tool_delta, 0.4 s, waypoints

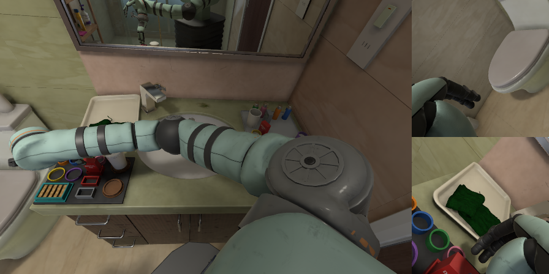R -350 498 331, 0 100 1, -6 -1 100, 25, tips 12 20 105, 18 59 106, 3 58 106. L -485 463 -69, 0 100 0, 97 0 -24, 81, tips 13 10 103, 18 -89 104, 3 -90 105. Base. Head -46 45. Camera 600, 5 75 66, 100 -7 0

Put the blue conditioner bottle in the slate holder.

R500500486501500501501t500500500i500500500m500500500 L500500500 B500500500
